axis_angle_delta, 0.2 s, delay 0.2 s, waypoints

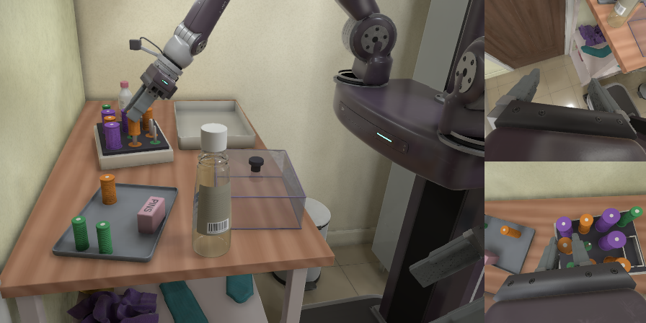R 601 -273 127, 64 10 -76, 14 -99 -1, 27. L 293 402 131, 63 -27 -73, -50 -86 -11, 94. Camera 591 657 440, -25 -87 -43, -97 25 5

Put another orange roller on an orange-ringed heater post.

right position: 0.1 0.0 -2.8; rotation: -0.48 -0.87 -0.05 1.0; gripper: 2.2
left position: 0.0 0.0 0.0; rotation: 0.72 -0.69 -0.01 0.1
